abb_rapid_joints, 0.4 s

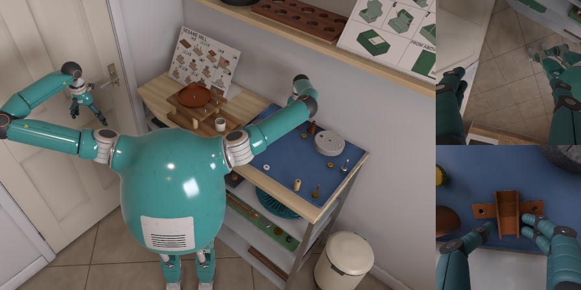R joints 86 78 -97 62 -69 71 117, 502 -538 23, 0 0 -100, 49 87 0, 41, tips 0 -30 145, 12 29 146, -12 28 147. L joints 80 121 -49 131 -57 94 -74, 251 378 239, 0 -1 -100, -35 -94 1, 126, tips 0 75 145, 12 -74 147, -12 -74 147. Torso joints 480. Base. Camera -797 -186 1198, 69 2 -73, 2 -100 0
T_ROB_R: MoveAbsJ [85.7,78.4,-96.8,62.2,-69.0,71.1,116.8], vmax, fine, tool0;
T_ROB_R: g_MoveTo 41.0;
T_ROB_R: Set_thumb [0.0,-29.5,145.2];
T_ROB_R: Set_index [11.5,28.7,146.4];
T_ROB_R: Set_middle [-11.5,28.4,146.9];
T_ROB_L: MoveAbsJ [80.2,121.3,-49.3,131.4,-56.8,93.8,-74.3], vmax, fine, tool0;
T_ROB_L: g_MoveTo 126.1;
T_ROB_L: Set_thumb [0.0,75.1,145.4];
T_ROB_L: Set_index [11.5,-74.1,146.5];
T_ROB_L: Set_middle [-11.5,-74.1,146.5];
Set_torso [479.8];
Set_base [0.0,0.0,0.0];

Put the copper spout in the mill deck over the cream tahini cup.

T_ROB_R: MoveAbsJ [85.6,78.4,-96.8,62.2,-69.1,70.9,116.9], vmax, fine, tool0;
T_ROB_R: g_MoveTo 32.6;
T_ROB_R: Set_thumb [0.0,-25.5,145.2];
T_ROB_R: Set_index [11.5,24.5,146.3];
T_ROB_R: Set_middle [-11.5,23.4,145.9];
T_ROB_L: MoveAbsJ [80.2,121.2,-49.3,131.4,-56.8,93.8,-74.3], vmax, fine, tool0;
